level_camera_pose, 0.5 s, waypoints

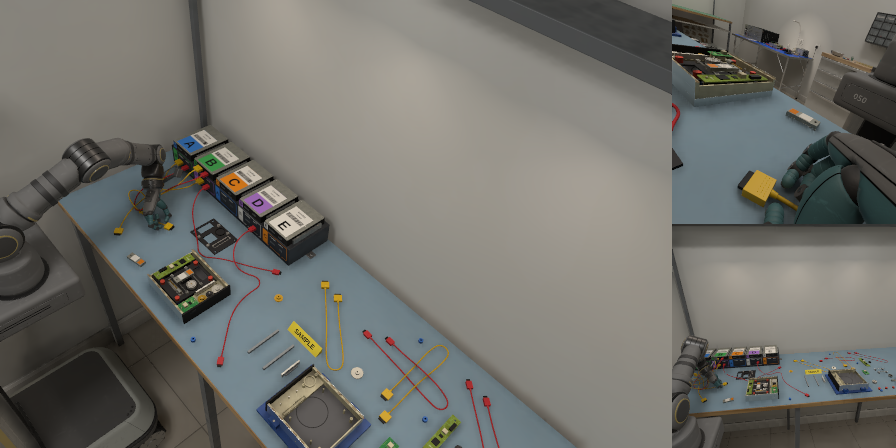R -401 1204 1110, 43 87 -24, -40 -5 -91, 9, tips 15 24 91, 15 55 92, 5 37 63. Base. Camera 1203, 7 72 70, 99 -10 0
R400801527543587476460495409009t500500500i500500500m500500500 B500500500

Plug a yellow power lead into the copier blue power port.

R400801527542587476460495409001t500505500i501492500m500499500
